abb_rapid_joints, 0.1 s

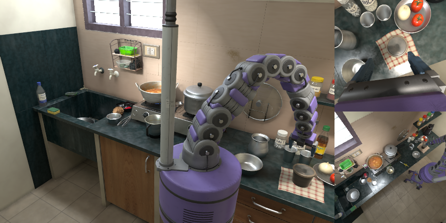R joints 76 13 -7 27 65 8 92, 273 -526 232, 33 -25 -91, -60 -80 0, 94. Torso joints 212. Base. Camera -868 57 933, 90 9 -43, 11 -99 2
MoveAbsJ [76.3,13.1,-6.5,26.6,65.0,8.1,92.0], vmax, fine, tool0;
g_MoveTo 93.9;
Set_torso [212.0];
Set_base [0.0,0.0,0.0];

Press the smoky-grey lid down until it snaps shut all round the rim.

Stop;
